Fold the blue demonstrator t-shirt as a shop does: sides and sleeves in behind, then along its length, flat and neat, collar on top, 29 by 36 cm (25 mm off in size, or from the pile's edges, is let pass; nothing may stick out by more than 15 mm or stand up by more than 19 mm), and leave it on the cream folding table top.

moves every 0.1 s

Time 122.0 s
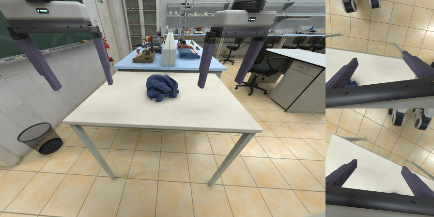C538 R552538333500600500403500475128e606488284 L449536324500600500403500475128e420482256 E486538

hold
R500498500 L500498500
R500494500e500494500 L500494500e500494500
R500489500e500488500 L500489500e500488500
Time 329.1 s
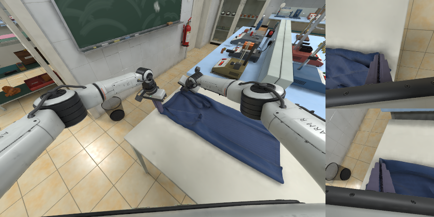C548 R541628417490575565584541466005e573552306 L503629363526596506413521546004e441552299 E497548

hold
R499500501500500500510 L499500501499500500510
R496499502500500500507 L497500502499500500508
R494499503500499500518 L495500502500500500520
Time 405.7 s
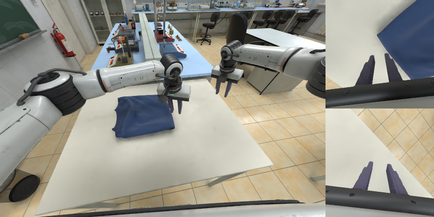C548 R594607378527596510572486432039e598528301 L525607343517598514406512532029e446541301 E497548

L538501482500509497500
L539500482500509497503
L539500482500509498500
L539500482500509498503
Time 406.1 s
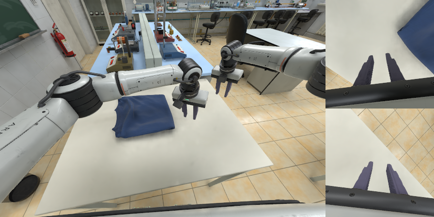C548 R594607378527596510572486432039e598528301 L540607336522597511411515543035e457542300 E497548

L540500481501509497500
L537500483501508497500
L523500489500505499500
hold
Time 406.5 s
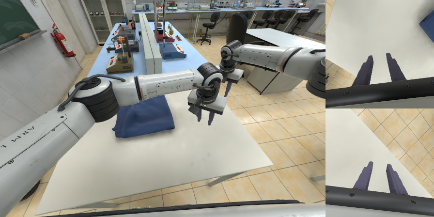C548 R594607378527596510572487432039e598529301 L556607328526596509418517554038e468543297 E497548

hold
hold
R500500499500501500500
hold
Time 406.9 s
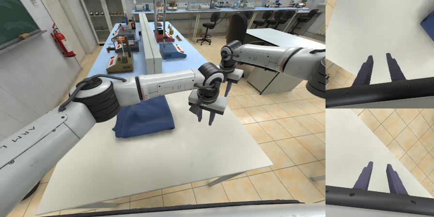C548 R594607378527596510572487432039e598529301 L557607328526596509418517554038e468543297 E497548

R500500500 B500500502
B500500509
B500500520
R499500501 B500500531
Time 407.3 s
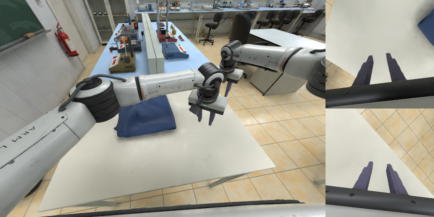C548 R594607378527596510572487432039e598529301 L556607328526596509418517554038e468543298 E497548

L499500501 B500500541
R499500500 B500500549
R499500500 L499500500 B500500557
B500500564
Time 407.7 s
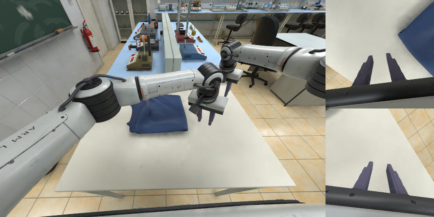C548 R594607378527596510572487432039e598529301 L556607328526596509418517554038e468543298 E497548

R499500501500499500500 B500500570
B500500574
R499499500 B500500577
B500500578
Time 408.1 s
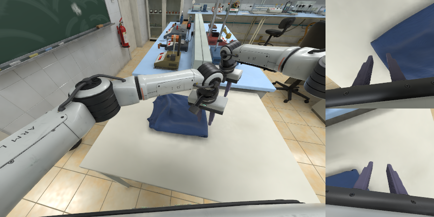C548 R594607378527596510572486432039e598529301 L556607328526596509418517554038e468543297 E497548

L499500500 B500500578
B500500577
B500500575
B500500570
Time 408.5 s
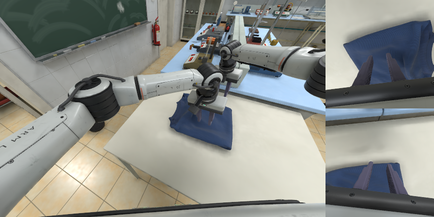C548 R594607378527596510572486432039e598529301 L556607328526596509418517554038e468543298 E497548

B500500565
L501500500 B500500558
B500500550
R501500500 B500500541
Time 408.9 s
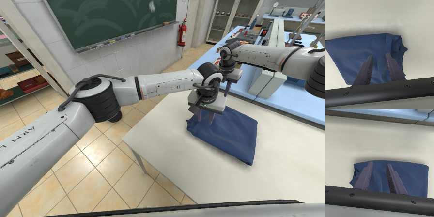C548 R594607378527596510572486432039e598529301 L556607328526596509418517554038e468543297 E497548

B500500532
L501500499 B500500522
R501501499 B500500512
R502500499
